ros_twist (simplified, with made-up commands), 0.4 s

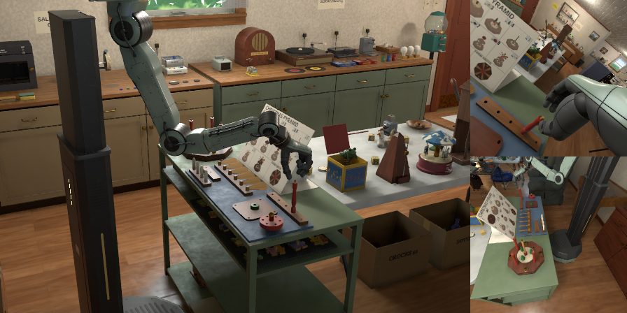R 558 -315 988, 7 1 -100, 100 0 7, 31, tips 19 31 148, 31 81 150, 8 81 150, -13 48 80. Base. Camera -529 -1707 1772, 47 79 -38, 86 -51 1

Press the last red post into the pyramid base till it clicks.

twist: {linear: {x: 0.000, y: -0.005, z: -0.003}, angular: {x: 0.00, y: 0.00, z: 0.00}}
gripper: {position: 0.031}
thumb: {thumb_x: 0.000, thumb_y: 0.000, thumb_z: 0.000}
index: {index_x: 0.000, index_y: 0.000, index_z: 0.000}
middle: {middle_x: 0.000, middle_y: 0.000, middle_z: 0.000}
ring: {ring_x: 0.000, ring_y: 0.000, ring_z: 0.000}
cmd_vel: {linear: {x: 0.000, y: 0.000}, angular: {z: 0.000}}
